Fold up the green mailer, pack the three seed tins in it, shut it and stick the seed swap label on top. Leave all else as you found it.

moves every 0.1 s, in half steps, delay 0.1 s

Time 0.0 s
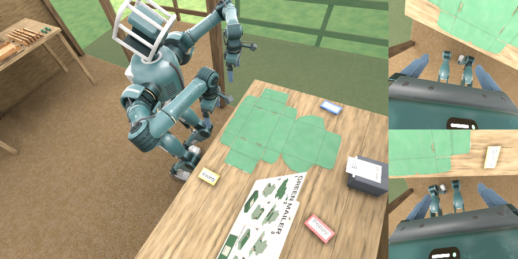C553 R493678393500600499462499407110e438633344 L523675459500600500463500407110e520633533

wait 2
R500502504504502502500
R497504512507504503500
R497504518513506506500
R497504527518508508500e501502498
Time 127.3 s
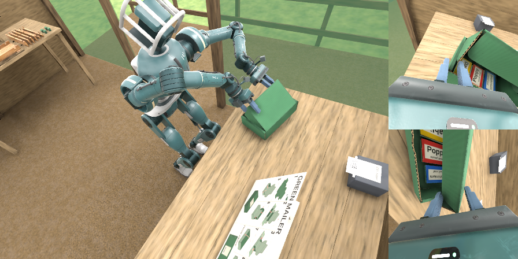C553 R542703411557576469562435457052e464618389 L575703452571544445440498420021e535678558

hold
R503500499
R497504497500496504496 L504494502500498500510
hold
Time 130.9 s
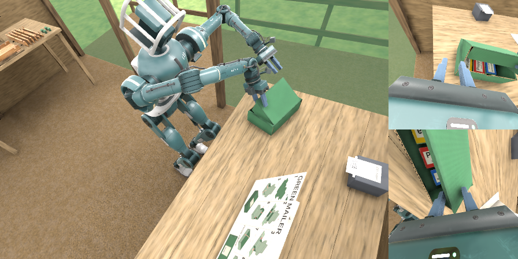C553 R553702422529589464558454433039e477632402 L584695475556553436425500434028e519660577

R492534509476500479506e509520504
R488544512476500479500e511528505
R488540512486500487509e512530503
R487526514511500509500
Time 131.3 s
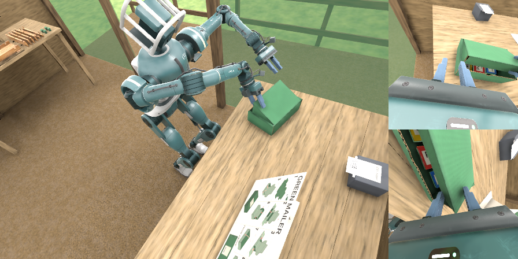C553 R551709424540578452552438441050e478636403 L584695475556553436425500434028e519660577

R488504512535500530508
R488494512548500540500
R487492514549500543512
R485496515549500543500
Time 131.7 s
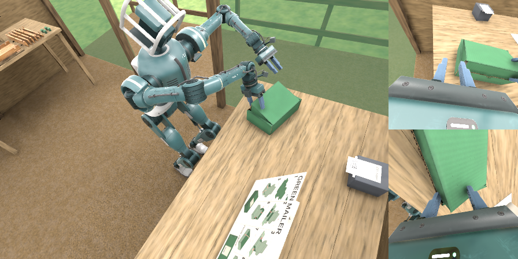C553 R548710427521594474562467429067e479641398 L584695475556553436425500434028e519660577

R487500516544500539505
R491512511529500523500
R492522508511500509500
R496528505
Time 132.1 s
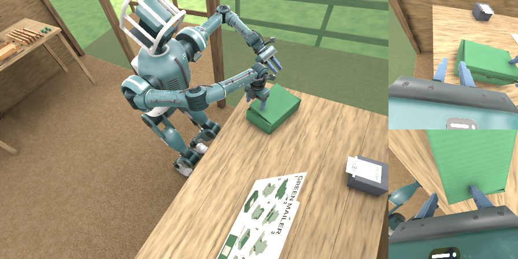C553 R546711430499600500566501424076e480650396 L584695475556553436425500434028e519660577

R497528503e503506503
R497528503
R496526505
R497518503
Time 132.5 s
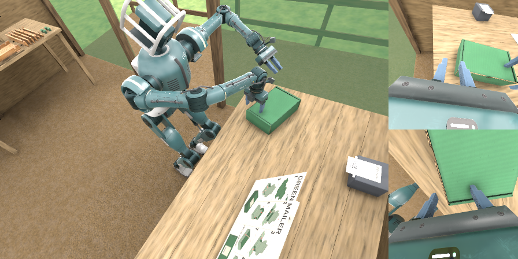C553 R545716430499600500566500425076e480652396 L584695475556553436425500434028e519660577

hold
hold
R496470500503500503460
R487432494503498503460
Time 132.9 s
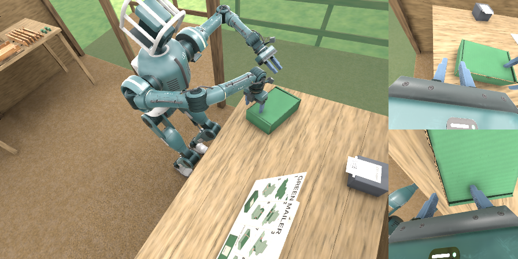C553 R545716431500600499566499424076e480652396 L584695475556553436425500434028e519660577

R461436468501496503460
R431470444499494502462e452464414
R416490431500494500500e439470399
R411492429502494501500e431478403
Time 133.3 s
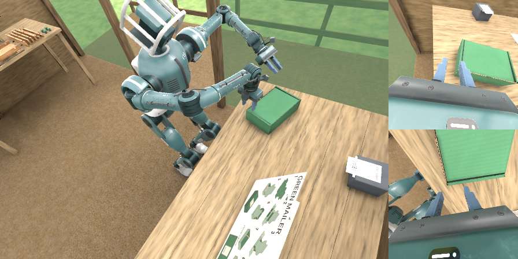C553 R535706423499600499568500427044e474645386 L584695475556553436425500434028e519660577

R413492430502492501500e427486412
R413494430499492502500e423490421
R413492430499492502500e418490428
R412492431499492502500e413494434
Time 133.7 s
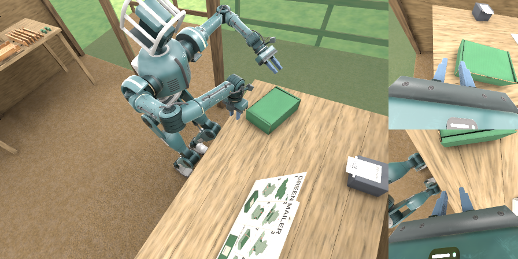C553 R516704408499600500572501431028e459641366 L584695475556553436425500434028e519660577

R412494431500492500500e408498441
R413494430500494500500e401498446
R413494430499494502500
R413494430497492501500
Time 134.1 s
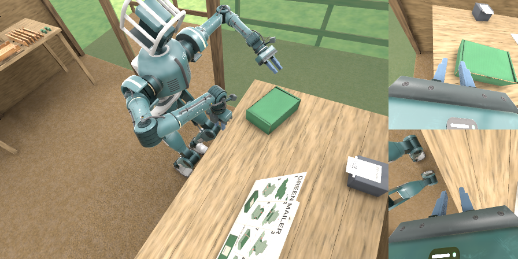C553 R497702393499600501576501435028e438640353 L584695475556553436425500434028e519660577

R413494430497492501500
R413492430499492502500
R415492430500492500500
R413492430500492500500e384518496
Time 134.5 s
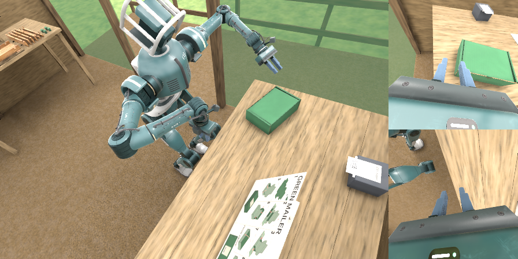C553 R478701379499600500579501439028e415644345 L584695475556553436425500434028e519660577

R413494430499494502500
R419494436499494502500
R448496458
hold
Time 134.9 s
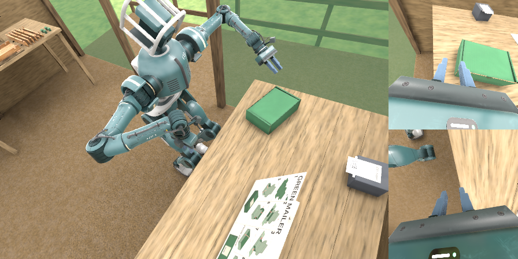C553 R460699365499600501582501443028e390649346 L584695475556553436425500434028e519660577

hold
hold
B501499500
B507496500
